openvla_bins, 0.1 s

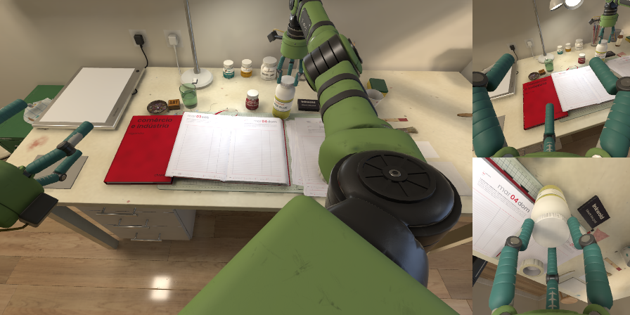R 181 -274 748, 0 59 81, 26 -78 57, 52. L -263 -46 331, 25 -73 63, 92 -3 -39, 102. Camera 605, 0 -60 -80

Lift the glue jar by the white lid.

128 128 128 128 152 160 107 128 128 128 128 128 128 255
